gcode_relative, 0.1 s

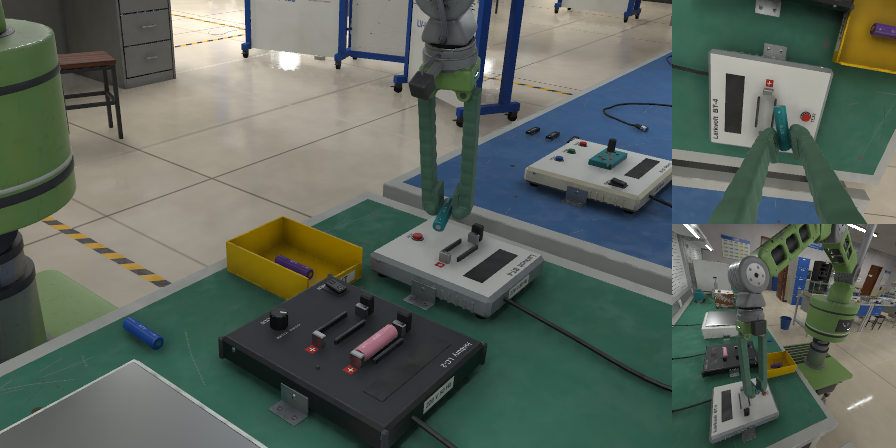R 446 -656 109, 21 3 -98, -29 96 -3, 16. Camera -384 -1121 519, 70 57 -44, 64 -77 3

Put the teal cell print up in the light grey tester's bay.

G91 G1 X0.9 Y-9.5 Z-2.8 A0.6 B-0.2 C-4.5 S13.8
